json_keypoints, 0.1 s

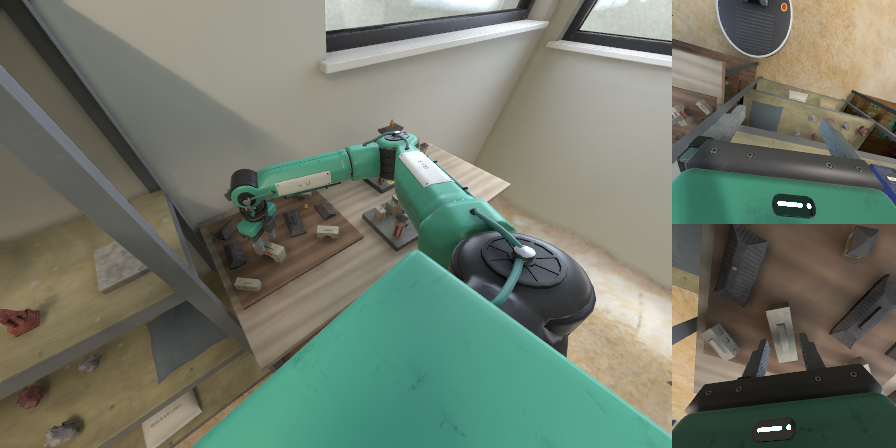R 568 -167 930, 1 0 -100, 45 -90 1, 44. L 316 280 1222, 0 0 -100, 0 100 0, 110. Base. Head -41 48. Camera 114 -51 1478, 50 -44 -75, -66 -75 0
{"right": {"points": [567.1, -166.4, 1049.7, 553.8, -137.7, 929.6, 582.6, -195.4, 929.9]}, "left": {"points": [316.3, 279.9, 1341.6, 315.6, 344.9, 1221.6, 315.8, 214.9, 1221.6]}, "base": [0.0, 0.0, 0.000], "head": [-0.718, 0.840]}

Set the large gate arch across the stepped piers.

{"right": {"points": [566.7, -166.0, 1043.9, 553.4, -137.4, 923.8, 582.1, -195.0, 924.1]}, "left": {"points": [316.2, 279.7, 1341.6, 315.5, 344.9, 1221.7, 315.7, 214.9, 1221.6]}}
